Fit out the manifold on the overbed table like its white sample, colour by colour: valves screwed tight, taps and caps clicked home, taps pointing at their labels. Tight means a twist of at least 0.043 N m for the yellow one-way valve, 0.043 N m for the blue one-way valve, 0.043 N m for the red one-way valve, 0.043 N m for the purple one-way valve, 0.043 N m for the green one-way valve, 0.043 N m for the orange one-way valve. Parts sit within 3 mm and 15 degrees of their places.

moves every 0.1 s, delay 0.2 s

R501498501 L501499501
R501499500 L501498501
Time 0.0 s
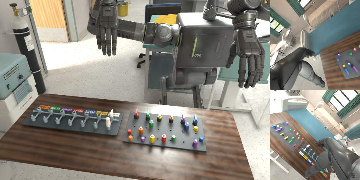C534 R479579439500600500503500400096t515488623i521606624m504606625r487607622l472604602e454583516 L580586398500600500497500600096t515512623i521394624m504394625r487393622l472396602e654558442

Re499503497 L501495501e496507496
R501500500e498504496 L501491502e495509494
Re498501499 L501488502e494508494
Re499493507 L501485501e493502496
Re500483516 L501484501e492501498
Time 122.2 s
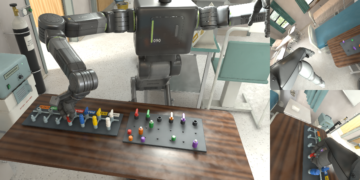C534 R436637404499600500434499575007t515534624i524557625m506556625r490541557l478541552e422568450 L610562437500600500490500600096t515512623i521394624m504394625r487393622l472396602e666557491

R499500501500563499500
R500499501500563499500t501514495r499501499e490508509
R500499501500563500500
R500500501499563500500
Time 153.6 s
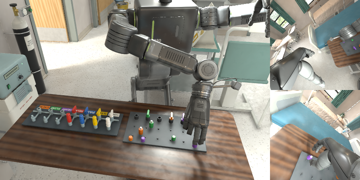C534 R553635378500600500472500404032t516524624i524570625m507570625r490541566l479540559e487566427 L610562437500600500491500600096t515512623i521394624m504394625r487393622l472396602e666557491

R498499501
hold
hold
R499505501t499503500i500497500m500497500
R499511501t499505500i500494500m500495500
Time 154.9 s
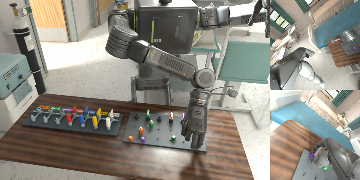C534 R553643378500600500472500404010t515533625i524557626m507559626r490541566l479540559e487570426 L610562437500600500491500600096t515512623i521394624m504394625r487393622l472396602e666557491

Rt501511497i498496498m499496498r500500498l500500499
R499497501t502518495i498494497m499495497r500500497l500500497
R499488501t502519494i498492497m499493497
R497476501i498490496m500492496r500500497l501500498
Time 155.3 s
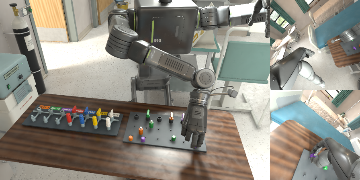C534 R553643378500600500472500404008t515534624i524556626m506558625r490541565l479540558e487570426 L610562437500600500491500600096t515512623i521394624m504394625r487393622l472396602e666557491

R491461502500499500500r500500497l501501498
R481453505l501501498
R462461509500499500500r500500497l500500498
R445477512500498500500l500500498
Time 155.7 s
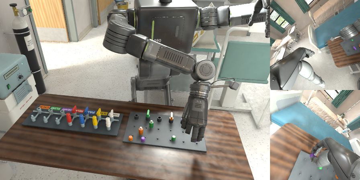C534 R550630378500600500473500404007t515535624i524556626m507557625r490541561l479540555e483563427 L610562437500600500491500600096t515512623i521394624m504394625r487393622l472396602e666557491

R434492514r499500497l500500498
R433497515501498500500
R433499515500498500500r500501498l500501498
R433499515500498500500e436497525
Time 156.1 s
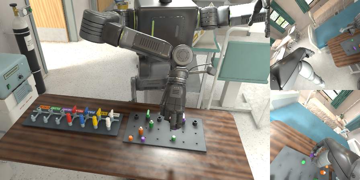C534 R528624383500600499475500403007t515535624i524556626m507557625r490540558l479540552e459557431 L610562437500600500491500600096t515512623i521394624m504394625r487393622l472396602e666557491

R433499515500498500500e438499530
R434499515501498500500r500501499e442501534
R433499515501498501500
R433499515500498501500
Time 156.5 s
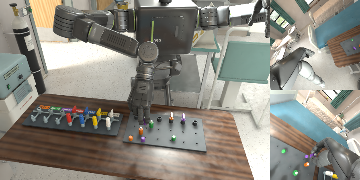C534 R505624388501600499477499403007t515535624i524556626m507557625r490541557l479541551e441557438 L610562437500600500491500600096t515512623i521394624m504394625r487393622l472396602e666557491

R433499515500498500500r499501499
R433499515500498500500
R433499515500498500500
R434499515500498501500
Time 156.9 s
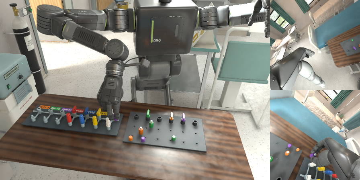C534 R476624394500600500480500402007t515535624i524556626m507557625r490543556l479541551e414562461 L610562437500600500491500600096t515512623i521394624m504394625r487393622l472396602e666557492

R434499515500498500500
R434499514501498500500
R433500514501498500500
R435501514500498501500
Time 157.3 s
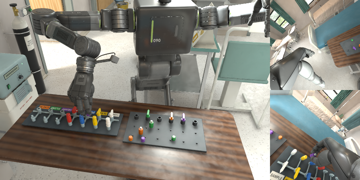C534 R454624400501600499483500401007t515535624i524556626m507557625r490543556l478541551e404569478 L610561437500600500491500600096t515512623i521394624m504394625r487393622l472396602e666557492

R439507514
R447514512500498501500e497520537
R466520507e500515521
R483521503
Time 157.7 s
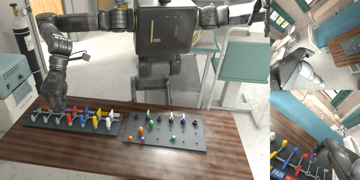C534 R427627406500600500485500401007t515535624i524556626m507557625r490543556l478541551e398580502 L609561438500600500491500600096t515512623i521394624m504394625r487393622l472396602e666557491

R496513500
R500506500500500500500
hold
hold
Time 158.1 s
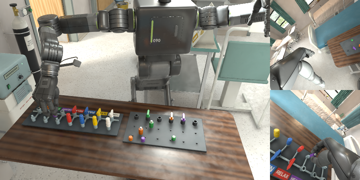C534 R422633407500600500486500401007t515535624i524556626m507557625r490543556l478541551e398583505 L609561437500600500491500600096t515512623i521394624m504394625r487393622l472396602e666557491

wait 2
R501499499
R502499498
R503499498
hold
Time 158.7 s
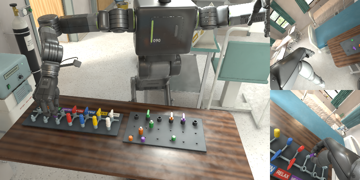C534 R423633406500600500486500401007t515535624i524556626m507557625r490543556l478541551e398583504 L609561437500600500491500600096t515512623i521394624m504394625r487393622l472396602e666557491

hold
hold
R501502500
R501505499
R501507499
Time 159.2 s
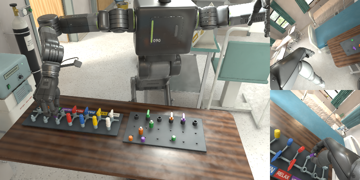C534 R423633406500600500486500401007t515535624i524556626m507557625r490543556l478541551e398582504 L609561437500600500491500600096t515512623i521394624m504394625r487393622l472396602e666557491

R500507499
R500506500
R500505500500503500500
R500504500500518500500
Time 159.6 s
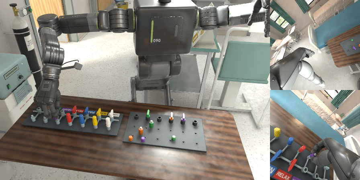C534 R423636406500600500486500401007t515535624i524556626m507557625r490543556l478541551e398582504 L609561437500600500491500600096t515512623i521394624m504394625r487393622l472396602e666557491

R500503500500535500500
R500500499500549500500
R500501499500558500500
R500501499500563500500
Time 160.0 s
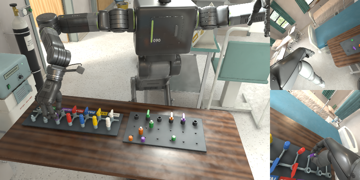C534 R423637406501600500451500413007t515535624i524555625m507557625r490543556l478541551e398579498 L609561438500600500491500600096t515512623i521394624m504394625r487393622l472396602e666557491

R500501499500564501500
R500501499501564501500
R500501499501564500500e525487444
R500501500501565500500e526490451
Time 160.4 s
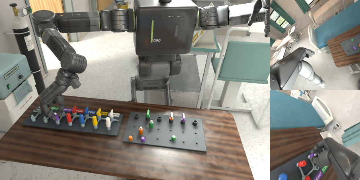C534 R423637406500600499403500478007t514534624i524555625m507557625r490543556l478541551e404572476 L610561438500600500491500600096t515512623i521394624m504394625r487393622l472396602e666557491

R500501500501565500500
R500501500501565500500e524498465
R500501500500564499500
R501501500500564499500
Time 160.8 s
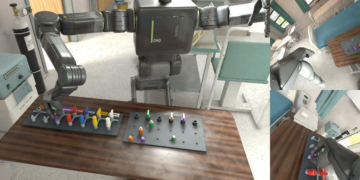C534 R423637406499600500419499559007t514535624i524555625m507558625r490543556l478541551e414569460 L610562437500600500491500600096t515512623i521394624m504394625r487393622l472396602e666557491

R501501500500564499500t504518494
R501501500500564499500
R501501500500564499500
R501501500500565499500
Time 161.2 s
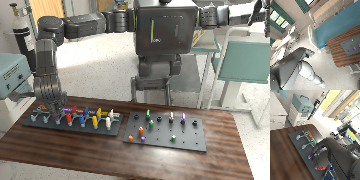C534 R423637406499600500490500600007t515535624i524556625m507558625r490543556l478541551e418572454 L610562437500600500491500600096t515512623i521394624m504394625r487393622l472396602e666557492

R501501500499564499500
R501501500499565499500e479504527
R501501500499564499500
R501501500499565499500
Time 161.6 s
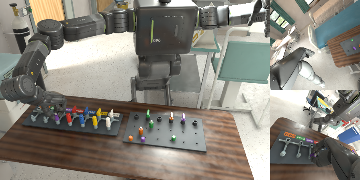C534 R423637406499600501568500573007t515535624i524556625m507557625r490543556l478541551e414575459 L609561437500600500491500600096t515512623i521394624m504394625r487393622l472396602e666557491

R501500500499565500500
R501500500499555499500
R501500500499532499500
R501500499
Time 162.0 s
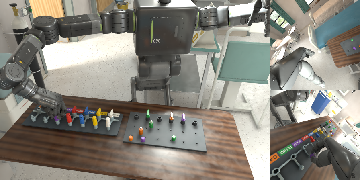C534 R423637406499600501600501508007t515535624i524555625m507557625r490543556l478541551e406576472 L609561437500600500491500600096t515512623i521394624m504394625r487393622l472396602e666557491

hold
hold
R501500499499501499500t502514496i498493498m499494498
Rt501506498i499497499m500498499
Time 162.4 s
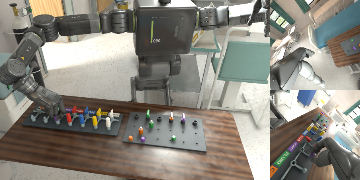C534 R423637406500600501599500490007t515535624i524555625m507557625r490543556l478541551e403577479 L609561437500600500491500600096t515512623i521394624m504394625r487393622l472396602e666557491

Rt500499500i500501500m500501500
R501499499499495500500t500499500
R500496499499475500500t500499500i500502500m500502500
R499492499499454500500t500498500i500503500m500503500
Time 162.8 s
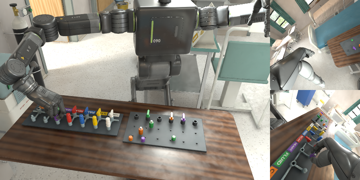C534 R423637406500600501600500490010t515532625i524557626m506558625r490543556l478541551e403577479 L609561437500600500491500600096t515512623i521394624m504394625r487393622l472396602e666557491

R500491498500440500500t500496500i500506500m500505500r500500501l500500501
R501492498500437500500t500495500i500509499m500506500r500500503l500499503e529494452
R502495499500436500500t500497499i499507499r500499503e528492458
R502496500500435500500t500499500i499503500r500498506l501498505
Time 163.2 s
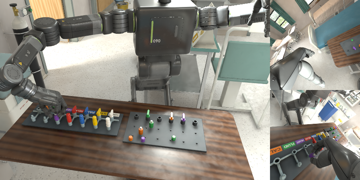C534 R423635406500600500583500556020t515529625i524563625m506564625r490542557l478541552e411576463 L609561437500600500491500600096t515512623i521394624m504394625r487393622l472396602e666557491

R501498501500435500500l500500504e518488478
R501498500500435500500r500500504l500500503
R501498500500436501500i500499500r500500502l500500502
R502498500500436501500r500500502
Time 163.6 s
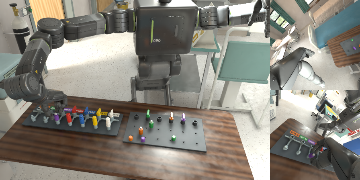C534 R423634406500600500512500599024t515528625i523566625m506566625r490541563l478540557e418571454 L610562437500600500490500600096t515512623i521394624m504394625r487393622l472396602e666557491

R501498501500436500500l501500501e492489510
R501498502500436500500r500500502l501500501
R500499502500437500500
R501499502500437500500
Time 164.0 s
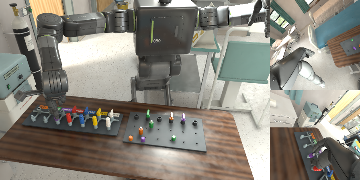C534 R423634405500600500441500581023t515528625i523566625m506566625r490541565l479540559e417569456 L610561437500600500491500600096t515512623i521394624m504394625r487393622l472396602e666557491

R500499501500437500500
R500499501500437500500
R500499501500436500500
R500499502500436500500
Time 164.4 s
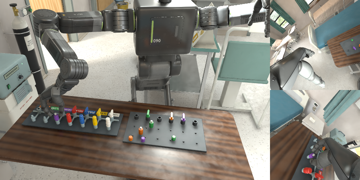C534 R423634406500600500400500499023t515528625i523566625m506566625r490541566l479540559e407569471 L610562437500600500491500600096t515512623i521394624m504394625r487393622l472396602e666557491

R500501502500437500500
R500502501499438500500
R500505500499442500500
R499507499499445500500
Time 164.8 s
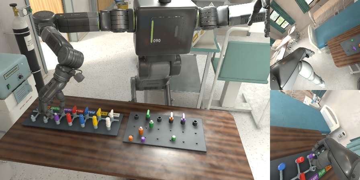C534 R424634406500600500434501425023t515528625i523566625m506566625r490541566l479540559e399577493 L609561438500600500491500600096t515512623i521394624m504394625r487393622l472396602e666557491

R498506498499458500500
R498502498499477500500
hold
hold
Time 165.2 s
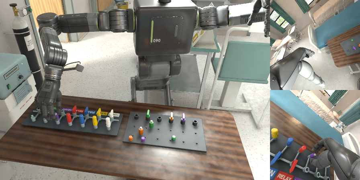C534 R423637406500600499486499401023t515528625i523566625m506566625r490541566l479540559e398581504 L609561438500600500491500600096t515512623i521394624m504394625r487393622l472396602e666557491

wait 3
R500500500
hold
R501500501
hold
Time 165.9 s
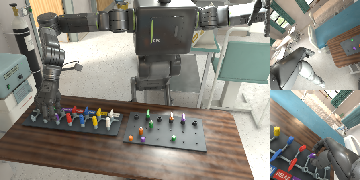C534 R423637406500600499486499401023t515528625i523566625m506566625r490541566l479540559e398581504 L609561437500600500491500600096t515512623i521394624m504394625r487393622l472396602e666557491

hold
hold
R500500499t500504500i500497500m500498500
R500500499500501500500t500506500i500495500m500495500
Rt500506500i500495500
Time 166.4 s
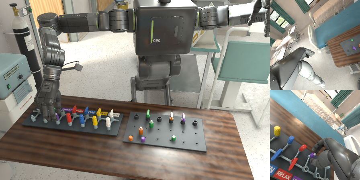C534 R423637406500600499486499401022t515529625i523565625m506566625r490541566l479540559e398581504 L609561437500600500491500600096t515512623i521394624m504394625r487393622l472396602e666557491

R501499500501500500500t500506500i500495500m500495500
Rt500501500i500495500m500495500
R501499499500503500500i500495500m500495500
R501500499500519500500t500499499i500499500m500495500
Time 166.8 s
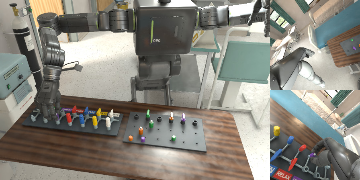C534 R423637406500600500486500401011t515533625i524559626m506559625r490541566l479540559e398581504 L609561438500600500491500600096t515512623i521394624m504394625r487393622l472396602e666557491

R501500500500536500500t501508498i500498499m500499499r500500499
R501500500500549500500t502515496i499495498m500497498r500500497l500500498
R501500500500556500500t502520494i498492497m499494496
R501500499500561500500i498491497r500500497l501500497
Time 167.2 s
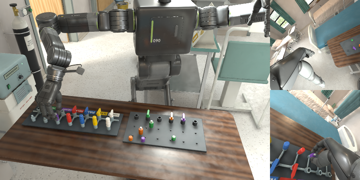C534 R423637406500600500457500410009t514534624i524558626m507558625r490541566l479540559e398580501 L609561438500600500491500600096t515512623i521394624m504394625r487393622l472396602e666557491

R500500499500564501500t503518494m499492497r500500497e518482437
R500500499501565501500m500493497l501501498
R500499499501565501500r500500497l500500498
R500500499501565500500l500500498
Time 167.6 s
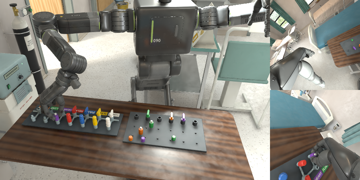C534 R423637406500600499402500478007t514535624i524557625m506557625r490540562l479540555e404573476 L610561437500600500491500600096t515512623i521394624m504394625r487393622l472396602e666557491

R500500500501564500500e524498460
R500500500501564500500r500501497l500501498e524493465
R500500500501564500500
R500500500501564500500e518497478
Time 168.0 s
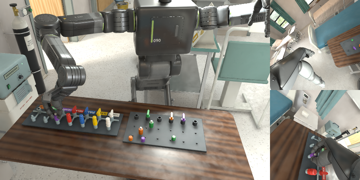C534 R423637406500600500419500559007t514535624i524558626m506557625r490541559l479540553e413571460 L610562437500600500490500600096t515512623i521394624m504394625r487393622l472396602e666557491

R500500501500564500500r500501498l500501499
R500500501500564500500
R500500501500564500500e500507499
R500500501500563500500
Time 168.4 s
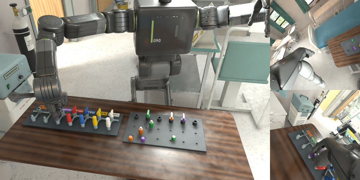C534 R423637406499600500481500598007t514535624i524558626m506557625r490542557l478541552e418571454 L610562437500600500491500600096t515512623i521394624m504394625r487393622l472396602e666557491

R500500501500564500500
R500500501499563500500
R500500501499564500500
R500500501499563500500
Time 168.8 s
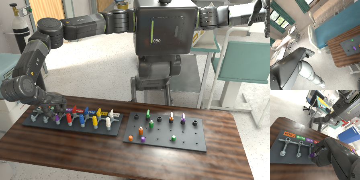C534 R423637406499600501569500572007t514535624i524558626m506557625r490542556l478542551e414574459 L609562437500600500491500600096t515512623i521394624m504394625r487393622l472396602e666557491

R500500501499564499500
R501499501499554499500
R501499501499532499500
hold
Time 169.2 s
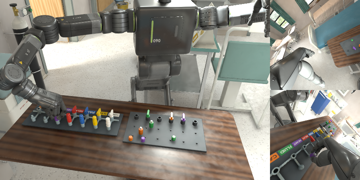C534 R423638406500600501600500500007t514535624i524558626m506557625r490542556l478542551e404576476 L609561437500600500491500600096t515512623i521394624m504394625r487393622l472396602e666557491

hold
hold
R502499500500500500500t503514495i498492497m500494497r500501500
R502499500500501500500t501506499i499497499m500498499
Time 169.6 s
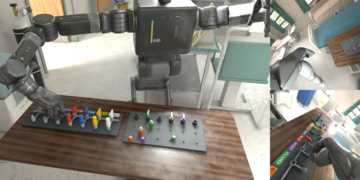C534 R423638406501600500599499490007t514535624i524558626m506557625r490542556l478542551e403576480 L609561437500600500491500600096t515512623i521394624m504394625r487393622l472396602e666557491

Rt500499500i500501500m500501500r500499500
R501498501500495501500r500499500
R500495500500475501500t500499500i500502500m500502500
R500492500500453500500t500499500i500503500m500503500
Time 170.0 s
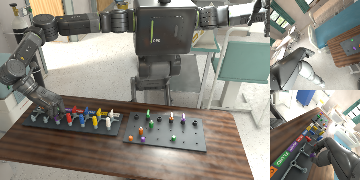C534 R423637406501600500600499490011t514533625i524559626m506558625r490542556l478542551e403576479 L609561437500600500491500600096t515512623i521394624m504394625r487393622l472396602e666557491

R500491499500440500500t500496500i500506500m500505500r500500501l500500501e527492447
R501493499500437500500t501495500i500506500m500507500r500500503e529492451
R502495499500436500500m500504500r500499503l501497503
R502498500501435500500r500499507l500499503
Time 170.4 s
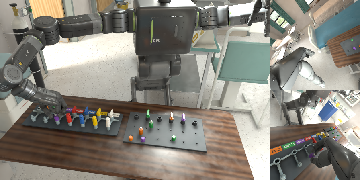C534 R423635406500600500583500556020t514530625i524565626m506564625r490541558l478542552e411574463 L609561437500600500491500600096t515512623i521394624m504394625r487393622l472396602e666557492

R501498500500435501500l501497504
R501498500500436501500l500499505e512487487
R501498501500436501500r500500502
R501498501500436501500r500500502e499484502
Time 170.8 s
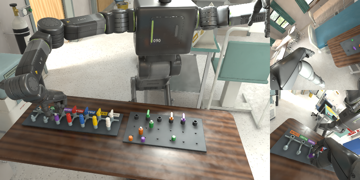C534 R423635406500600500522500597023t515528625i524566626m506566625r490540564l479539556e417573455 L610562437500600500491500600096t515512623i521394624m504394625r487393622l472396602e666557491

R501499502500436500500
R501499502500436500500
R501499501500436500500
R500499501500437500500
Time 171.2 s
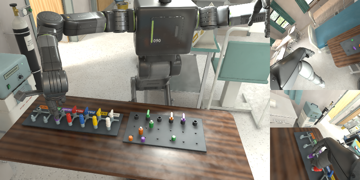C534 R423634406500600500441500581023t515528625i524566626m506566625r490540566l478539559e417567455 L610562437500600500491500600096t515512623i521394624m504394625r487393622l472396602e666557491

R500499501500436500500
R500499502500437500500
R501499502500436500500
R500500502500437500500i500499500
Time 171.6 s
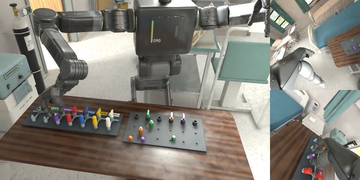C534 R423634406500600500400500509023t515528625i524566626m506566625r490540566l478539559e410567466 L610561437500600500491500600096t515512623i521394624m504394625r487393622l472396602e666557491

R500501501500436500500
R499503501499437500500
R499505500499440500500
R499507499499444500500
